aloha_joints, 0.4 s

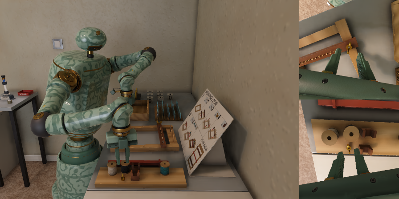R joints 60 68 -36 97 123 -129 -54, 497 -449 100, 0 1 -100, 86 52 1, 24. L joints 124 3 -108 117 123 -78 115, 352 -32 102, 0 0 -100, 27 96 0, 36. Torso joints 208. Base. Camera 797 -1134 602, -26 91 -32, 96 27 1
[2.162, 0.053, -1.891, 2.036, 2.146, -1.368, 2.004, 0.33, 1.052, 1.181, -0.631, 1.700, 2.148, -2.258, -0.940, 0.22, 0.208, 0.000, 0.000, 0.000]

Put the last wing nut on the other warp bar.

[2.162, 0.053, -1.891, 2.035, 2.146, -1.368, 2.003, 0.33, 1.001, 1.167, -0.608, 1.660, 2.066, -2.203, -0.999, 0.22, 0.208, 0.000, 0.000, 0.000]
